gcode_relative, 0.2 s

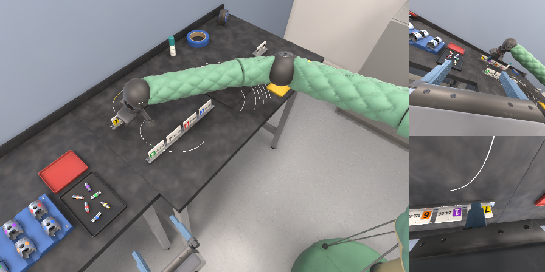R 1042 -372 56, 41 -17 -90, 38 92 0, 0. L 817 49 161, 74 -67 -7, -63 -72 29, 110. Camera 675 193 826, 9 -56 -82, -99 -14 -1

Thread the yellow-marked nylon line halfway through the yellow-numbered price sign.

T1 G91 G1 X-20.5 Y2.4 Z-0.5 A-1.0 B-2.6 C7.5 S0.0
T2 G91 G1 X0.0 Y-0.1 Z0.0
